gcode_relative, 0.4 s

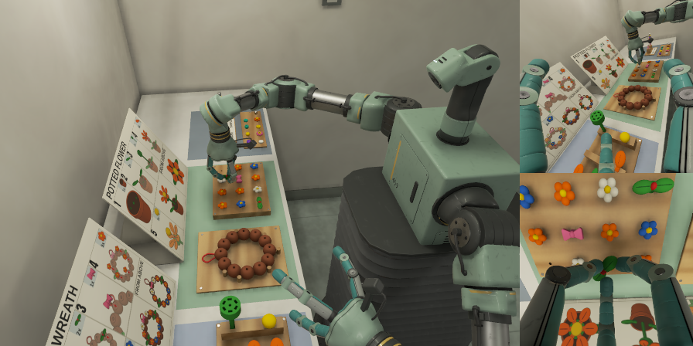R 545 -264 93, -6 -3 -100, 55 84 -6, 19, tips 0 -13 147, 18 10 146, -16 10 145. L 407 290 294, 52 -85 -7, -82 -52 23, 142, tips 0 82 147, 71 -41 147, -71 -41 147. Base. Camera 515 683 871, -6 -77 -63, -100 9 -1

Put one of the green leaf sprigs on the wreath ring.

T1 G91 G1 X-9.1 Y53.8 Z-0.2 A-1.4 B0.7 C-15.4 S4.0
T2 G91 G1 X0.0 Y0.4 Z-0.1
